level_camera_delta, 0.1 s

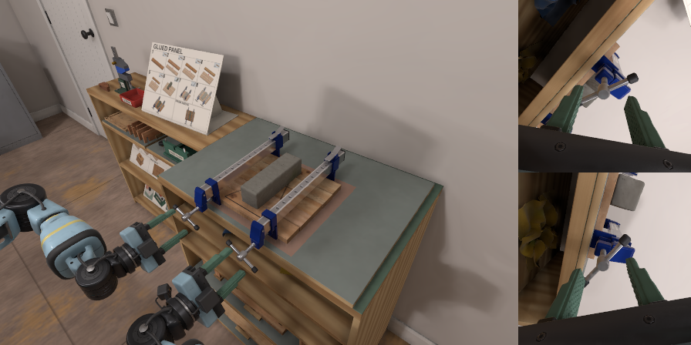R -94 569 409, 66 0 75, -37 -87 33, 53. L -248 571 539, 67 0 74, -37 -86 34, 53. Base. Camera 612, -4 61 79, 100 6 0

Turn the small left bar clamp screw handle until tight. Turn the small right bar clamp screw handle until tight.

R500501500461500455500 L500499500461500456500 B500500500
